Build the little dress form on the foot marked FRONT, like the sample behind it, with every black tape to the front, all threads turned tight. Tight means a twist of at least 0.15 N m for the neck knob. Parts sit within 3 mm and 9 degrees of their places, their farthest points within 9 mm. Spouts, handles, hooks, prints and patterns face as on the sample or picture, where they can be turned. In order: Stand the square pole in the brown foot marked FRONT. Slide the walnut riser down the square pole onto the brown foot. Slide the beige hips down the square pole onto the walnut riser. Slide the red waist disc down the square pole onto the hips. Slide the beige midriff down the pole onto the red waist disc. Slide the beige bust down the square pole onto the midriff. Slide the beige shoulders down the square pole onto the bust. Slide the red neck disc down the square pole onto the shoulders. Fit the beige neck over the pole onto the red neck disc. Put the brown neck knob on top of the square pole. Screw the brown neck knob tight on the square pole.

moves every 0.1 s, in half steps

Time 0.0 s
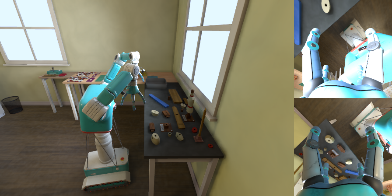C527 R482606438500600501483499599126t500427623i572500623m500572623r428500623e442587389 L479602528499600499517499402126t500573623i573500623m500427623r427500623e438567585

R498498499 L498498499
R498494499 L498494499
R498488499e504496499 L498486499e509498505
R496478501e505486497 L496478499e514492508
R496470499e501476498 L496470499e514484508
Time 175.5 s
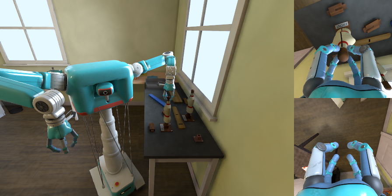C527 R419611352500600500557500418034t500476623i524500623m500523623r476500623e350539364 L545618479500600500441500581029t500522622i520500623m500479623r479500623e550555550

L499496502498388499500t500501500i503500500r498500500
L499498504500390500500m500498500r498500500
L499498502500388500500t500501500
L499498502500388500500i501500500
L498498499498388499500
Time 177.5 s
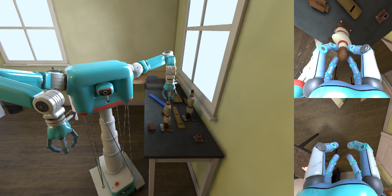C527 R419611352500600500557500418034t500476623i524500623m500523623r476500623e350539364 L545618479501600500600499492033t500523622i524500623m500477623r477500623e550554550

L499496502499388502500
L499498502500390500500
L500498500500390500500
L500498500498396499500
L499496502498434499500
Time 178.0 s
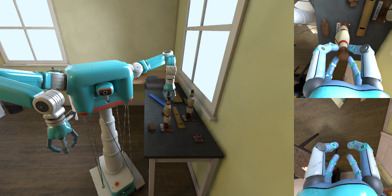C527 R419611352500600500557500418034t500476623i524500623m500523623r476500623e350538364 L545618479500600500552500585033t500523622i524500623m500477623r477500623e550553550

L498496501500476500500
L498498501500496500500
hold
hold
Lt500497500i496500500m500504500r504500500
Lt500497501
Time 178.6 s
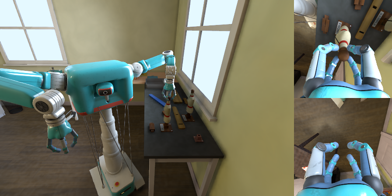C527 R419611352500600500557500418034t500476623i524500623m500523623r476500623e350538364 L545618479500600500542500591030t500522622i522500623m500478623r478500623e549553551

Lt500497501i496500500m500504500r505500500
Lt500496500i495500500m500505500r505500500
Lt500495500r505500500
Lt500495500i495500500m500505500r505500500
Lt500497499i496500498m500504498r505500498
Lt500492495i487500493m500513493r513500493
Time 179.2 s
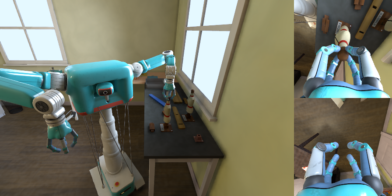C527 R419611352500600500557500418034t500476623i524500623m500523623r476500623e350538364 L545618479500600500542500591022t500518624i518500624m500482624r482500624e549553551

Lt500486492i480500488m500521488r521500488
Lt500485491i478500487m500522487r522500486
Li479500488m500521488r521500487
L500498500
L500502500500508500500r521500488
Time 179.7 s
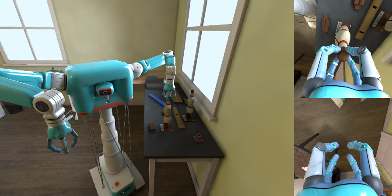C527 R419611352500600500557500418034t500476623i524500623m500523623r476500623e350538364 L545618479500600500542500591019t500516622i517500622m500484622r484500622e549553550

L499502502500546500500
L499502502502586501500
L499500502502606501500
L499500502500612500500
L499500502500612500500
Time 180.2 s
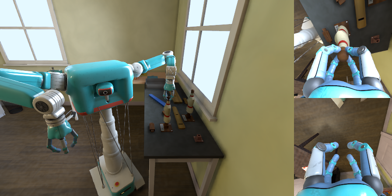C527 R419611352500600500557500418034t500476623i524500623m500523623r476500623e350538364 L545618479500600500587500549019t500516622i516500622m500484622r484500622e550554551

L498500501502612499500
L499500502502612499500
L499500502500612500500
L499500502500612500500e498494501
L499500502502612501500
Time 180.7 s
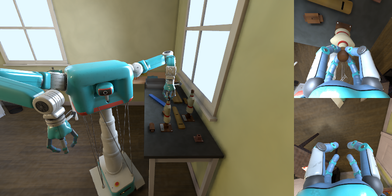C527 R419611352500600500557500418034t500476623i524500623m500523623r476500623e350538364 L545618479500600500587500450019t500516622i516500622m500484622r484500622e550554551

L500500500502612501500
L500500500500612500500
L499500502500612500500
L499500502500612500500
L499500502500610500500
